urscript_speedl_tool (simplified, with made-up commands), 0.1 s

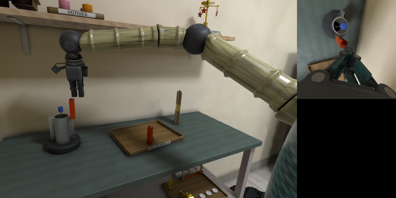R -312 195 737, -10 94 33, -19 -34 92, 0. Base. Camera 453, 1 27 96, 100 -5 0

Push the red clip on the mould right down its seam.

speedl(in_tool([-0.001, 0.005, 0.002, -0.01, -0.02, -0.05]), a=5)
rq_move(255)
set_base([0.000, 0.000, 0.00])
